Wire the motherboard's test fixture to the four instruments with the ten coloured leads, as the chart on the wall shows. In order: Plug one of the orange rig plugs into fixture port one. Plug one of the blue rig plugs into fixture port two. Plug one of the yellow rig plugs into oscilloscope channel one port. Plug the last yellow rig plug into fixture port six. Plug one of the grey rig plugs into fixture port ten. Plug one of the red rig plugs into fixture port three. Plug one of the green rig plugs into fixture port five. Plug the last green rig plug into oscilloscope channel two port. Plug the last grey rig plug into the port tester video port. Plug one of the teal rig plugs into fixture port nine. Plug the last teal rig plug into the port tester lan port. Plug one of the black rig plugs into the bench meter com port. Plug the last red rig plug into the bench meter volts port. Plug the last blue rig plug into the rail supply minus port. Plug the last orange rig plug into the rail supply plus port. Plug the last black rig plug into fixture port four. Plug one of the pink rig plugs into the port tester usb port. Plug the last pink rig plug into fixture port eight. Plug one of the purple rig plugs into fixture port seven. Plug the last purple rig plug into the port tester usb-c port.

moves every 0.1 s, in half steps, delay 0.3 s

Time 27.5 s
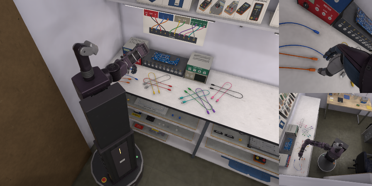C550 R464812572468587463556548567036t513515605i518564605m503564605r489564602l477566592e494717528

R495494474539432531500
R499492473540442519500
R502494470541448514500
R502494470537454509500
R504496479526468505500
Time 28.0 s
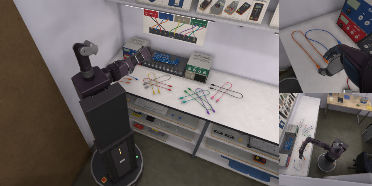C550 R460810567466584458486540591036t513515605i518564605m503564605r489564602l477566592e502719521

R503496488516482501500
R501498492510488500500
R501498492509490498500
R501498492509492498500
R501496492509492498500
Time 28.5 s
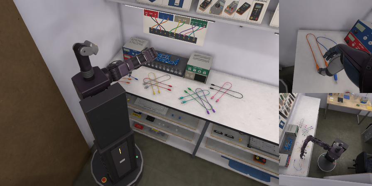C550 R462810563472591471455514588036t513515605i518564605m503564605r489564602l477566592e507718516

R501496492509490498500
R501496492509490498500
R502496493509490498500
R502496493510490500500
R501496492510490500500e505498491
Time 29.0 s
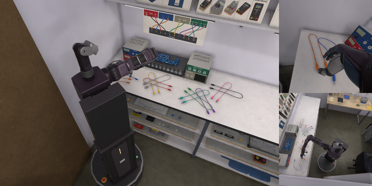C550 R463810561475594476448508585036t513515605i518564605m503564605r489564602l477566592e508717514

R500496490510492500500
R500498490510492500500
R501498489509490498500
R509498483519480492500
R516496472531470488500
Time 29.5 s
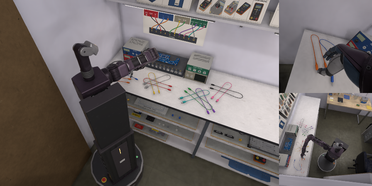C550 R464809559478596482441502581036t513515605i518564605m503564605r489564602l477566592e510717512

R521496468533472487500
R518496471523482490500
R514498482
R505498494504498499500
hold
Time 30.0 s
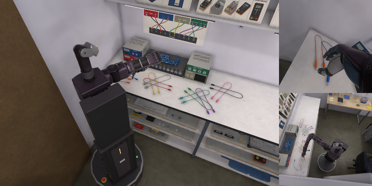C550 R467809555486599497428492569036t513515605i518564605m503564605r489564602l477566592e515718505

hold
hold
B502498500
B509492499
B521483498
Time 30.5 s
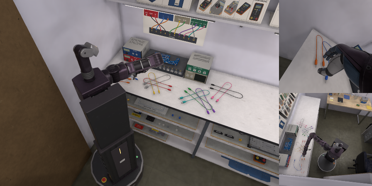C550 R469809553488599502426490566036t513515605i518564605m503564605r489564602l477566592e517719501

B533474497
R496506511 B540467496
B544463496
B544463496
B539468497
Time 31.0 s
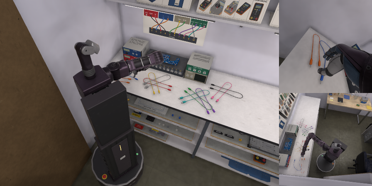C550 R470808559488599502426490566036t513515605i518564605m503564605r489564602l477566592e518719511

B530475497
R497494493 B519484498
hold
hold
hold
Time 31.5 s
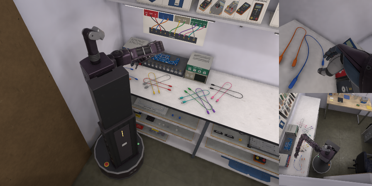C550 R474810590488599502427490568036t513515605i518564605m503564605r489564602l477566592e521719537

hold
hold
hold
hold
hold
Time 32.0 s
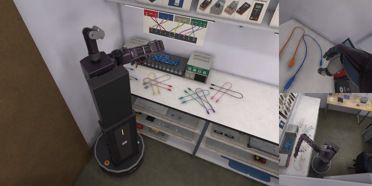C550 R475809591488599502427490568036t513515605i518564605m503564605r489564602l477566592e522719539

hold
hold
Re502508493
Re504512489
Re506514485
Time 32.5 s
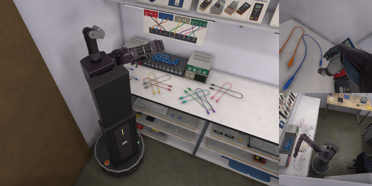C550 R475809592488599502427490568036t513515605i518564605m503564605r489564602l477566592e522719539

Re506518482
Re506518482
R497498497502500499500t500503500i500499500r500497500l500497500e506514482
R491494489509496492500t500510498i500495499m500498499e505494491
R481492479521488488500t500503500i500499500m500499500e503478500
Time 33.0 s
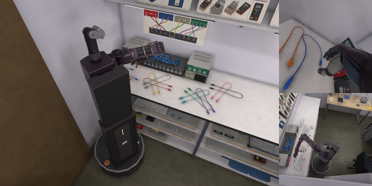C550 R475809592488599502427490568036t513515605i518564605m503564605r489564602l477566592e523721537

R473494470539478484500t501509498i500495499m500497499
R474498467546470484500t500497500i500500501m500498500e500484503
R477500472539468491500t500497500e504506486
R484502480528470500500i500501500e504514486
R487504484522472505500m500500501e498506504
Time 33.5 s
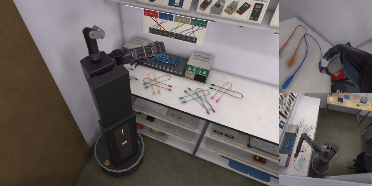C550 R473808589494599515422487561028t513521604i518561605m503562605r489561602l477563592e523719535

R486504483519470505500e489492527
R485504484519468505500e483484542
R486506486521450506500e474486560
R485510481518430509500e466496569
R482514478508412507500
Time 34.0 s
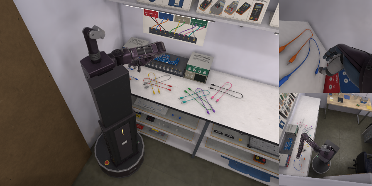C550 R469808585489592538409475534029t513519604i518560605m503561605r489561602l477563592e523719535

R481514479498406501500
R482514484492404491500
R484516487486406480500
R482516491483410470500
R481516492481414461500
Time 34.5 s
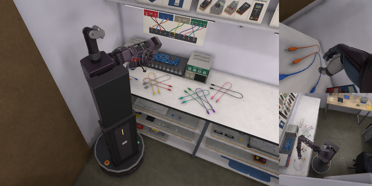C550 R465810580461586533408468476029t513519604i518560605m503561606r489561602l477563592e516719549

R481518495484418454500
R481522495490422449500
R481522495494432451500
R482522497498442456500
R485528497499462467500
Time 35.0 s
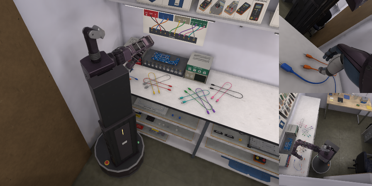C550 R462815575475596492443478421029t513519604i518560605m503561606r489561602l477563592e501725564

R489534496498480478500
R495526497498492488500
hold
R499500498
hold
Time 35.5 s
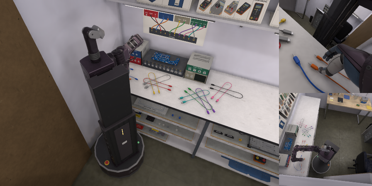C550 R460822574512598484475487404029t513519604i518560605m503561606r489561602l477563592e482730575

hold
R504508499500504500500t500504500i500496500m500494499r500496500l500496500
R512520498500506500500
R514530499500508500500m500495500r500496500l500496500
R512532498t500503500i500496500m500496500r500496500l500495500
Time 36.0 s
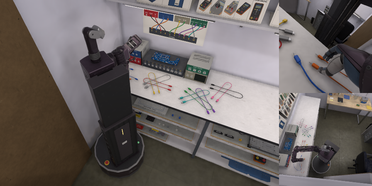C550 R459824574514598484476488404029t513519604i518560605m503561606r489561602l477563592e480731575

R506528501i500496500m500496500r500496500l500495500
R502524499t500503500i500496500m500495500r500496500l500494500
R500516497t500503500i500496500m500495500r500496500l500494500
R500508497t500503500i500496500m500501500r500496500l500494500
Rt500503500i500496500r500496500l500494500
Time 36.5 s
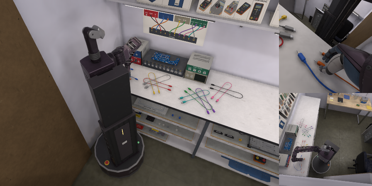C550 R462830574513598483472487405018t513523604i518554605m503553605r489555602l477556592e479736575

R499500498500502500500t500503500i500496500r500496500l500494500
Rt500504500r500496500l500495500
R499500498t500504499i500498499m500498500l500500499
Rt501513496i500493497m500496499
Rt502521491i499488495m501494498
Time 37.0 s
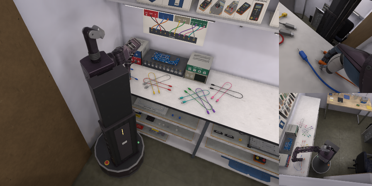C550 R462833574513598483472488405012t513527604i518549605m503553605r489549602l477547592e478738574

Rt502524490i499486495m501493498r500498500l500500501
hold
Rl500499500
Rt502523490i499484494m500493497r500497500l500498499
hold
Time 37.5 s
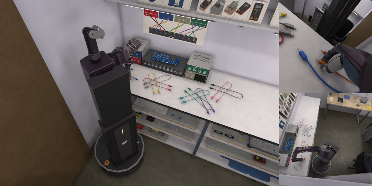C550 R462833574513598483471487405007t513530603i518549605m504550605r489546602l477547592e478738574

hold
Rm500492497r501496498l500499500
hold
hold
hold
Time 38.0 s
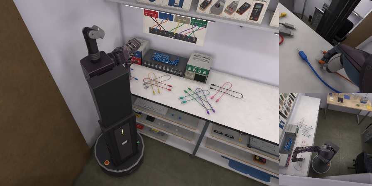C550 R462832574513598483471487405007t513530604i519549606m504550605r489545603l476545591e478738574

hold
Rt502525489i498484494
hold
R497486500
R495466504
R490446516505490506500
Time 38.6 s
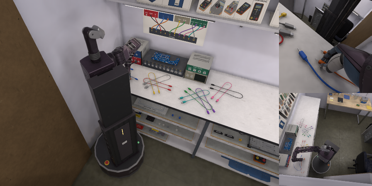C550 R462833574513598483471487405007t514530604i519549606m503549605r490544602l476544591e478738574

R483434529511478517500
R484436541517460527500
R493446549520442535500
R510464551520430535500
R529474549519424531500
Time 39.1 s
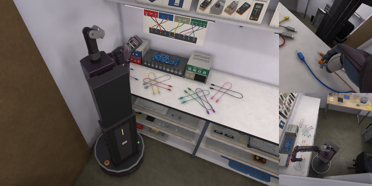C550 R460824578509599487478489403006t514530604i519549606m503549605r490543602l476544591e482731575

R551486541522420518500
R572494535528420509500
R588506524532420498500
R602516515538426490500e572496452
R598524511541436487500e573506447
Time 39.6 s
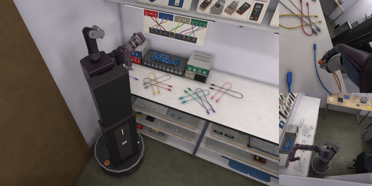C550 R464815590486599503535508407006t514530604i519549606m503549605r490543602l476544591e488723573

R589528508538450490500e561508451
R563530508526468494500e533510471
R540530509513486497500e511514488
R518520506e500512497
R505510503e495508504
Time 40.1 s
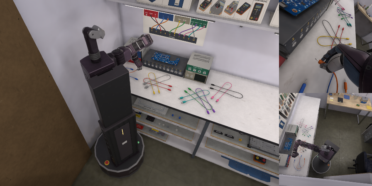C550 R487819595484596523581526448006t514530604i519549606m503549605r490543602l476544591e503722563

Re497502503
hold
hold
hold
R503500513
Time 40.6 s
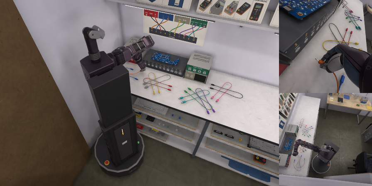C550 R492823597484595528585528454006t514530604i519549606m503549605r490543602l476544591e504724562

R510500528
R514500543502500499500
R518498547
R517498543
R516498536
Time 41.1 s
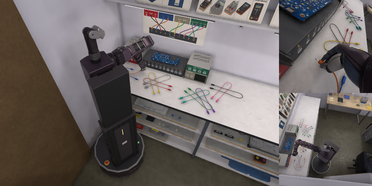C550 R493824599484595528584528454006t514530604i519549606m503549605r490543602l476544591e503725562

R510498525
R505498516
R502498509
R504498505
R504498505
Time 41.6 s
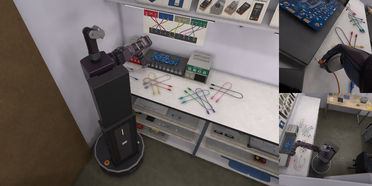C550 R498824609484595528585527454006t514530604i519549606m503549605r490543602l476544591e500726565

R503500503
R501500502i498483493m500492497l500499500
hold
hold
R503498503t503532483i497479490m501490495r501496498
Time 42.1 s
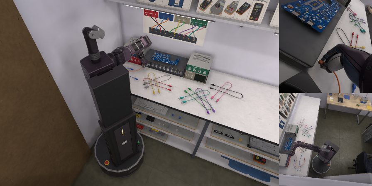C550 R499823611484595528585528454006t514530604i519549606m503549605r490543602l476544591e499727566

R505498509t504534482i497478490m501489495
R506498513
R505498516l500499500
R505500516
R507500518t505534481i499477489r500497499
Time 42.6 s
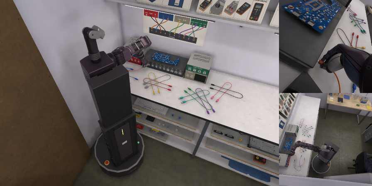C550 R499823612484595528585528454006t513530604i518548606m503548606r490543602l476543591e499727566

R507500518
R507500518
hold
hold
hold
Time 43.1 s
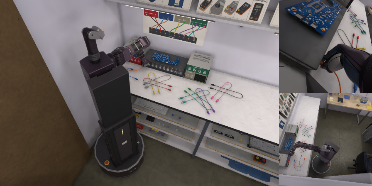C550 R500823614484595528585527454006t511530604i518548606m503549606r489543602l476542591e497728567

hold
R500498503t506531484i498480491m501490495r501497499l500501501
R496498495t504515493i499493496m501498497r500505500l498507501
R495498494t502495500i500507499m500508499r500513500l499516501
R497496493t501488501i499514500m500508500r500516500l500517500
R497494490t500486501i500512499m500511500r500513500
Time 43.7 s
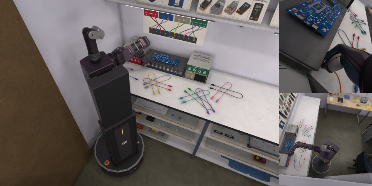C550 R500823614484595528585527454006t511530604i518548606m503549606r489544602l476542592e497728567

R496490488m501506500l501507499
R496482488t500496500i500501500l501504499
R496474485t500500499i500499500
R488468479t500501500l501501500
R475466469498502501500
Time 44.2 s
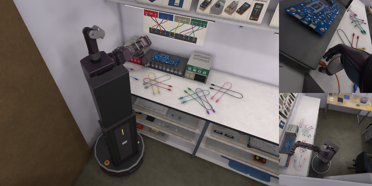C550 R500823613485595528585527454031t512518605i518561605m503560605r489561602l476561592e499727566

R450462458494510502500
R431460453485522504500
R414466454472544507500
R405472456463566512500
R411484459462580513500e455502534
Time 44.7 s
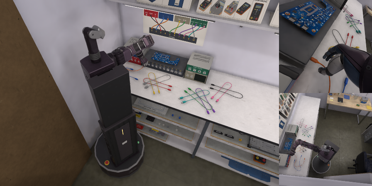C550 R495815606484595527583527452030t513518605i518560605m504561605r489561602l477563592e504723562

R426492459466584512500e463502527
R445498457472586507500e480504514
R460504453476588502500e497508500
R477512449478590495500
R490518446477590488500
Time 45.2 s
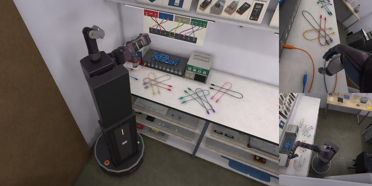C550 R475810596486598510544516412030t513518605i518560605m504561605r489561602l477563592e497723568

R506526447474586480500
R517532445470582475500
R524538453470570475500
R525542461475556479500
R520542474484532487500
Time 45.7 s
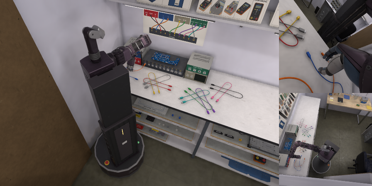C550 R471813583496600498472497404030t513518605i518560605m504561605r489562602l477563592e499725566

R513538484
R504524492
hold
hold
hold
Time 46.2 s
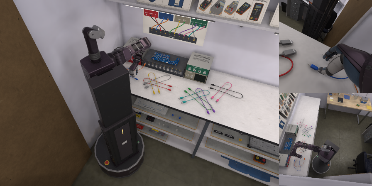C550 R476823575506598479436488424030t513518605i518560605m504561605r489562602l477563592e498731565

R507508497500494500500t500505500i500496500m499495500r500495500l500495500
R515518496500490500500
R516528495500488500500t500505500i500496500m500495500r500495500l500495500
R513532497500490500500t500505500i500496500m500495500r500495500l500495500
R507530497t500504500i500496500m500495500r500495500l500495500
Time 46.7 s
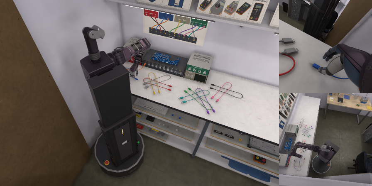C550 R477825574506598480437488423029t513519605i518560605m504560605r489561602l477562592e497732566

R503524497t500505500i500495500m500495500r500495500l500495500
R500514497t500505500i500495500r500495500l500495500
R500508497t500505500i500495500m500501500r500495500l500495500
Rt500500499i500495500r500495500l500495500
Rt500505498i500498499m500498499r500496500l500496500
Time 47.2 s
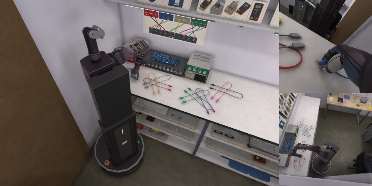C550 R480832573507598480443487419012t513527605i518552605m503551605r489552602l477553592e493738566

R499502498t502515495i499493497m500494498
Rt503524490i499488495m500492497r500498500
Rt503525489i499487495m501492497
hold
hold
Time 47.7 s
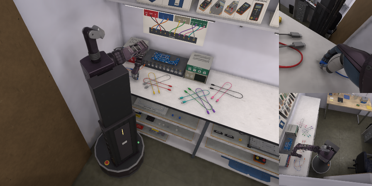C550 R480833573507598480443488419008t513530604i518550605m503550605r489546602l477547592e493739566

R501480502503502503500
R506458508506504508500r500499500l500499500
R520440525518498513500
R531434539530486515500t502521491i500487495m500493497
R542440549540464511500t502519493i500489496
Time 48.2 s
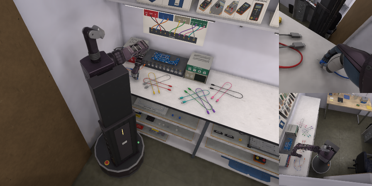C550 R480831574506598481442488419007t513531604i517550605m504550605r489546603l477546592e493738566

R544452552546444506500t501516494i499490497m500494498
R545466549547430501500t501517494
R540478540543424496500t501518493i499489496m500493498r500498499
R534486532537420491500t501519493i500488496l500499500
R529492523530418489500t502521491i500487495m500492497
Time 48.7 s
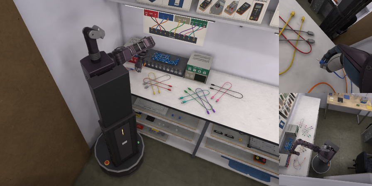C550 R489817585497599511467509406007t513531604i518550606m504550606r489545603l477545592e506725560

R524498514524416486500t502524489i499485494m500491496r500498500
R520502509519416485500t502525488
R517508502515416483500
R516514497511418481500r501498499
R510522497506428482500
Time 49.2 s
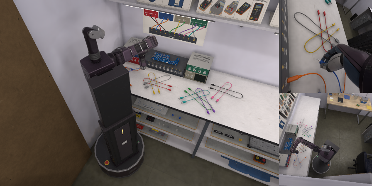C550 R497815592488594532534535413006t513531604i518550606m503550606r489545603l477545592e511720555

R507526497503440485500
R504530502500464487500
R504530505500484490500t501518493i499488496m501493497
R502520506
R501508502
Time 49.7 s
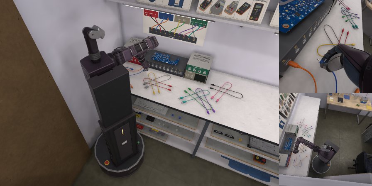C550 R500820592482594529582531452006t513531604i518550606m503550606r490544603l477545592e512721554

hold
hold
hold
hold
R504498515
R512498531502500499500
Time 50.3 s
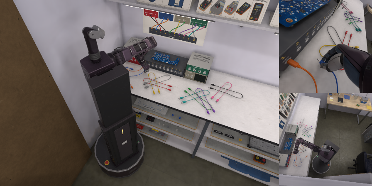C550 R501823593484595528585528455007t514531604i517550606m503549606r490544602l477545592e509723557

R516498546
R519498549503500497500e481504518
R518498547t501520492l500499500
R516498539t502522491i499486495m501492497
R512500524t501520492i500487495m501493497
